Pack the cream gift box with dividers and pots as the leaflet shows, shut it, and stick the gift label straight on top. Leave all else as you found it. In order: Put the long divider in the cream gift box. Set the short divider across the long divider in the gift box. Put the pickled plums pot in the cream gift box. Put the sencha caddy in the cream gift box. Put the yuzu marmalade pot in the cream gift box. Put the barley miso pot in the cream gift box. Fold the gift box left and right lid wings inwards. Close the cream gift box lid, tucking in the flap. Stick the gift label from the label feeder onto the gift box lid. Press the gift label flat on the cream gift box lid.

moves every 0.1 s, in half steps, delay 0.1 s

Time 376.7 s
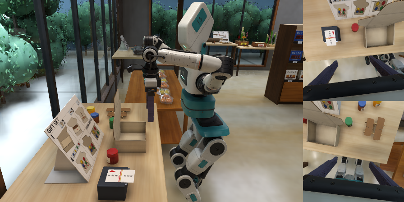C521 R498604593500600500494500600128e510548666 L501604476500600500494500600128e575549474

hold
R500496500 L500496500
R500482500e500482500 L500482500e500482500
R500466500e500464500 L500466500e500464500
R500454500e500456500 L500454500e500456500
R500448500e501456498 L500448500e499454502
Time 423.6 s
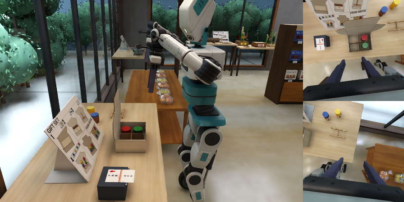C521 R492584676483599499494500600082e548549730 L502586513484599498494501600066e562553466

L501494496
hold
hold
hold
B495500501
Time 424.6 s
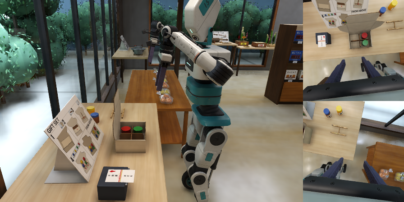C521 R503585676483599499492500600082e561549730 L516585511483598498493500600066e579553466

B444499509
B439499510
B436499511
B434499511
B435500511
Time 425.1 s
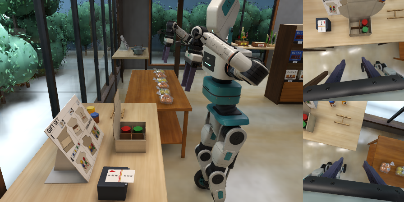C521 R534584675483599498488500599082e590549732 L553585511483598498489500599066e619553469

B437500510
B440499510
B444499509
B450500508
B457500507
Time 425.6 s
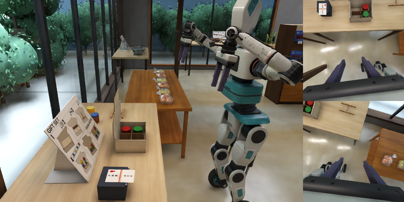C521 R565584676483598497485500599082e618549734 L591585513482598497485500599066e657553473

B466500506
B476500504
B485500502
B495500502
B504500505
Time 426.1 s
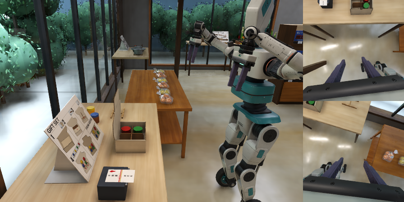C521 R579584676483598497483500599082e628549735 L607585514482598497483500599066e671553474

B513500511
B520500519
B527500526
R497500497 L501500499 B533501533
B540502540
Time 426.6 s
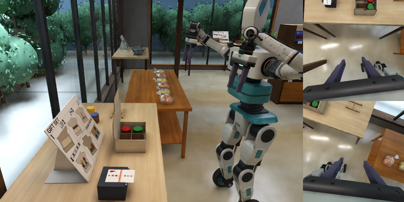C521 R564584667483598496476500597082e606549727 L603585507483598495477500597066e670553471

L499502498 B546502546
B552502551
L499502498 B557503556
L499500498502498499500 B561504560
B564504563
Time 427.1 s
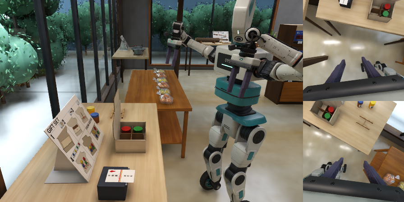C521 R528584635485599492458500591082e555548700 L598585485484598492458500591066e670553463

L501502497500500500500 B566504565
R499500498 B568504567
B568504568
B568504567
B568504566
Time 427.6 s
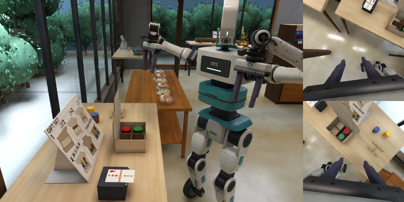C521 R491584582487599489436500577082e499548652 L597585455487598489436500576066e673553453

B566504565
L500500500 B563504563
B560504559
B556503555
B551502550
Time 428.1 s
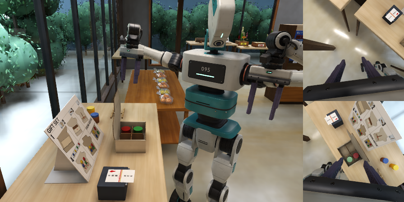C521 R470584525490599486419500559082e462548597 L603585428490598486419500559066e677553444

B545502544
B539502538
R502498504 B532501532
B525500526
R499500504 B518500518
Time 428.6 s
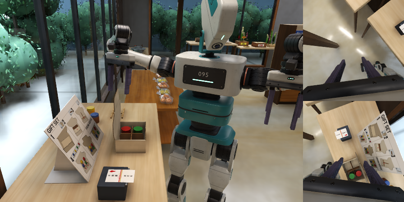C521 R464584488492599485411500546082e446548561 L611585412492598485411500545066e681553440

R499500504 L498498502 B511500510
B504500502
B500500493
B499500483
B500500472
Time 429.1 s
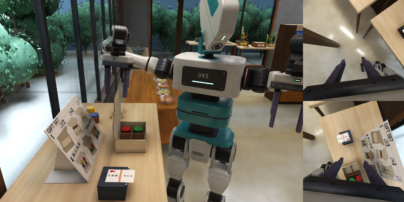C521 R462584484492599485411500545082e445549560 L610585410492598484410500545066e679553437

R498500500 B500500461
L498500500500502500500 B500500452
R500500502 L498500502 B501500444
R500500502 L498500500 B501500438
B500500432
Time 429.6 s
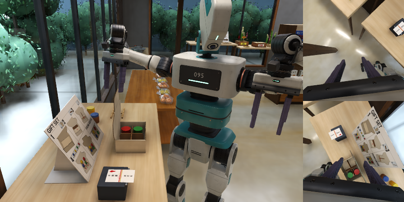C521 R456584505490599486420500560082e453549585 L588585406489598486420500561066e658553419

B500500427
B500500424
R500500502 B500500424
L498500500 B500500424
B500500426
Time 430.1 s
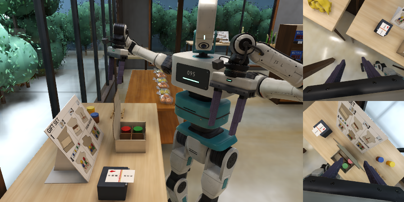C521 R454584542486599489441500580082e475549620 L551585408486598490441500581066e622553400

B500500429
L502500499 B500500434
R499500498 B500500441
B500500449
B500500457
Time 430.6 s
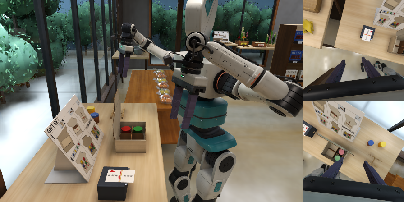C521 R460584573484598493463500593082e499549642 L521585419484598494463500593066e589553394

B500500466
L502500499 B500500476
R500500497 B500500487
L503500498
L502500499
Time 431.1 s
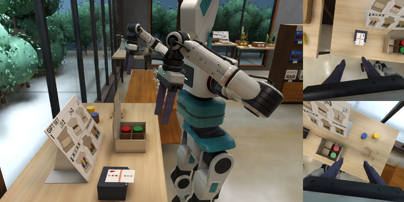C521 R465584584484598495472500596082e508549648 L511585425483598495473500596066e579553393

hold
hold
R483514511
R463532521500502500503
R443548531500506500500
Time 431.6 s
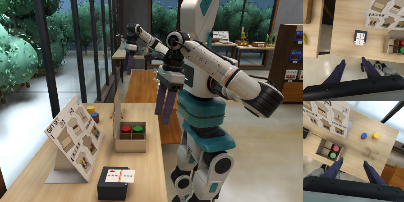C521 R462587585484599495472500596082e508551648 L511585425483598495473500596066e579553393

R427558539500508503500
R418566541499510506500
R415568543498510507500
R413568545499510508500
R413566545500512510500
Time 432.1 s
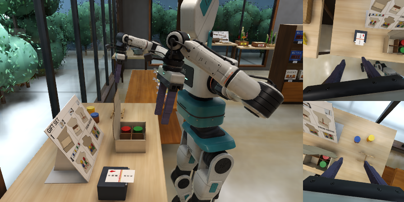C521 R441604596481598495480501598085e507557649 L511585425483598495473500596066e579553393

R415568543500512513500
R415568543498510514500e492512496
R416570545498510514500e485508491
R418574544499510516500e485514491
R422578543499508516500e484516489
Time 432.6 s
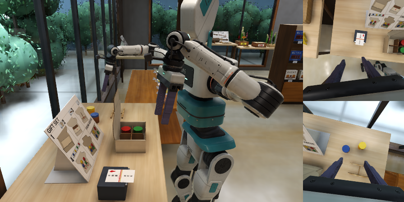C521 R418624609471596497491500600085e503560647 L511585425483598495473500596066e579553393

R428582538499508516500
R432584530499508516500
R440582521500506513500
R456566512500502510500
R471546505499502508500
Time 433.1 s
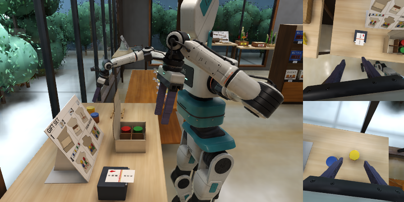C521 R400646618461592499497500600085e495566641 L511585425483598495473500596066e579553393

R486522501
hold
hold
R499500498
hold
R496508498
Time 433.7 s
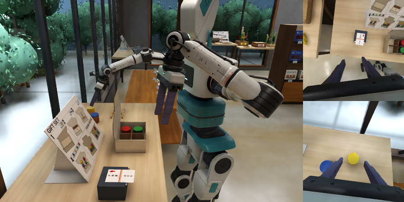C521 R397651618458591499498500600085e495568640 L511585425483598495473500596066e579553393

R489524499
R483538498
R480544498
R482542499
R485536497
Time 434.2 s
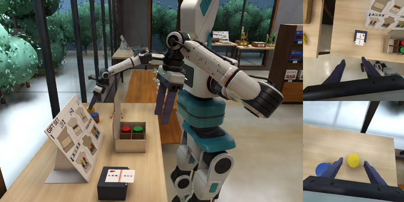C521 R394660617458591499498500600085e490572634 L511585425483598495473500596066e579553393

R489526499500500500464
hold
hold
hold
hold
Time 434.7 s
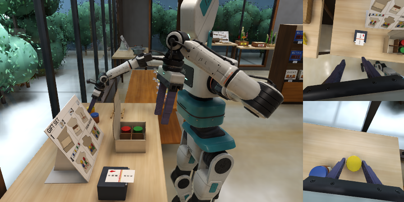C521 R392664617458591499498500600057e488574632 L511585425483598495473500596066e579553393

R500500500
R502486499
R503460498
R509428488500504500500
R524404472500508500500e520450525 Le500500500
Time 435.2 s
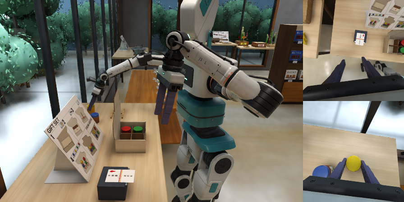C521 R393656616458591499499500600057e490570635 L511585425483598495473500596066e579553393

R539396459500512500500e528448529
R553400451500514500500e529458528
R564408448500514500500e526466523
R571414445499514498500
R578420444499514498500
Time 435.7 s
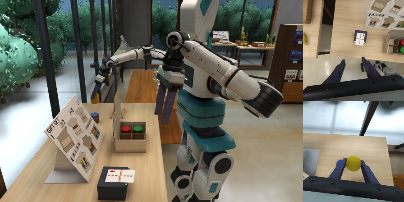C521 R408629603458591505512500599057e498559642 L511585425483598495473500596066e579553393

R581424445500514500500
R585430444499512498500
R593436443499510498500
R596444441499508498500
R599452438e499474493
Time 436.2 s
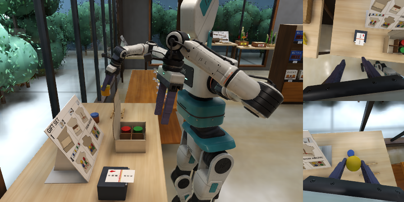C521 R432611587458590509522501597057e501554644 L511585425483598495473500596066e579553393

R600462433500502497500e491464482
R599472428
R595484421502498499500
R589498413500494500500
R580514405499490498500
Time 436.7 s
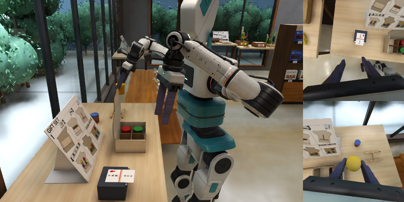C521 R459604567458590509522500598057e495544635 L511585425483598495473500596066e579553393

R567530397499488496500e447462409
R548544392500488497500
R531554390499486498500
R515562389499484498500
R499570392499484498500
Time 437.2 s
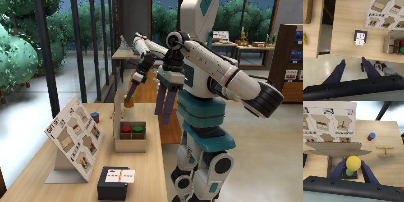C521 R470617538458591505510499600057e480540606 L511585425483598495473500596066e579553393

R490576399497484500500e470530402
R483580409497484500500e478538416
R482572428499486498500
R486558453
R492538473498496501500
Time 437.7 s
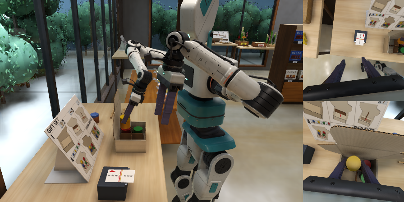C521 R465636517458591500498499600057e474550585 L511585425483598495473500596066e579553393

R499518488
hold
hold
R500526500
R500556500
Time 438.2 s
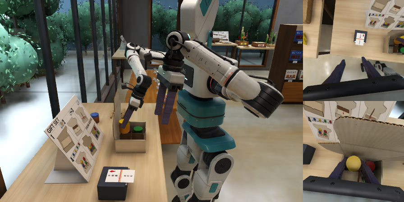C521 R465641515458591499497500600057e473553583 L511585425483598495473500596066e579553393

R500572500
R500574500
R501564502
R503550500
R500536500
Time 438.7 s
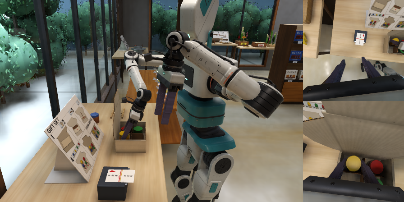C521 R465660515458591499497500600057e472564579 L511585425483598495473500596066e579553393

R500528500499500498510
R500516500499500498509
hold
hold
hold
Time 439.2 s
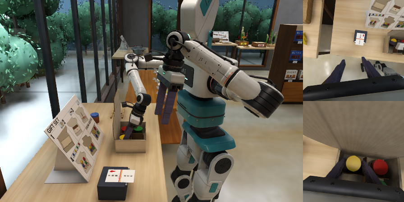C521 R465663515458591499497500600066e472567579 L511585425483598495473500596066e579553393

hold
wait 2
R510476500
R521448501
R521424507
R515412516502498499500
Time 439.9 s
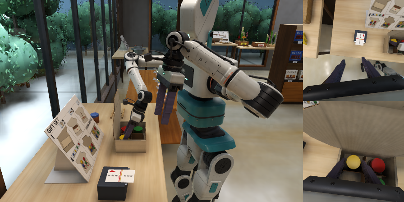C521 R468656515458591498497501600066e472560581 L511585425483598495473500596066e579553393

R506410544502492496500
R495414575502488493518
R488424595504484489500
R485432605507482487500
R481438609506482485500e560478639
